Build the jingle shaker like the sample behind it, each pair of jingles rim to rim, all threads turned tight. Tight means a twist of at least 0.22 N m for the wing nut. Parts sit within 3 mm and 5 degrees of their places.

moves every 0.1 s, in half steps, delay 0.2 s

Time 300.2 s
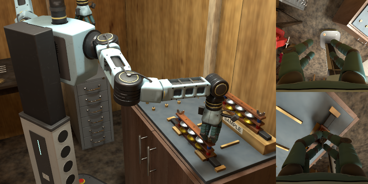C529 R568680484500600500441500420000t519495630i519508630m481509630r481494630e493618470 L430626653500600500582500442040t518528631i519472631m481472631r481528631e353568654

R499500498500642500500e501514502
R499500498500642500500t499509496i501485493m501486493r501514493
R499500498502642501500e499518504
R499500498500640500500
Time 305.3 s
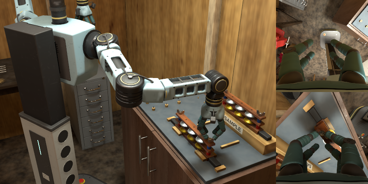C529 R569678489500600500404500529015t519484631i519516631m481515631r481485631e494620470 L430626653500600500582500442040t518528631i519472631m481472631r481528631e353568654

R503492497500542500500
R490488506500450500500e495494497
R480482511500386500500e487488493
R477478510500362500500i500499500e484488492
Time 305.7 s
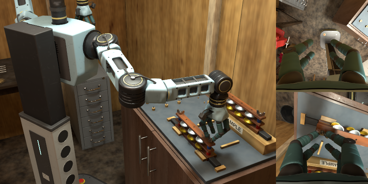C529 R571678487500600500432500573015t519484631i519516631m481515631r481485631e496621471 L430626653500600500582500442040t518528631i519472631m481472631r481528631e353569654

R476480506500356500500e482486491
R475484500500356500500e480486491
R475490493500356500500e477492492
R476494490500356500500e475492491
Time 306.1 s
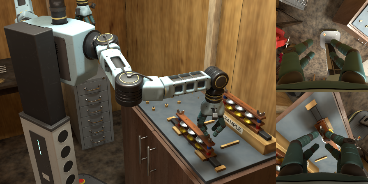C529 R567674489500600500401500488015t519484631i519515631m481515631r481485631e493618470 L430626653500600500582500443040t518528631i519472631m481472631r481528631e353569654

R479498486500356500500e479490492
R482498483500356500500e483488494
R487498478500356500500e489488495
R492498477500356500500e493488496
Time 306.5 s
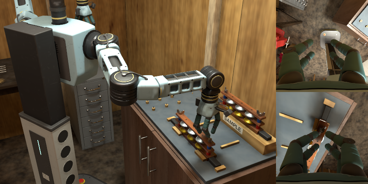C529 R563674487500600500447500415015t519484631i519515631m481515631r481485631e489616468 L430626653500600500582500442040t518528631i519472631m481472631r481528631e353569654

R498498477500356500500e494494498
R502498478500356500500e500494500
R508504479500356500500e504494501
R511510480498356499500e510494503
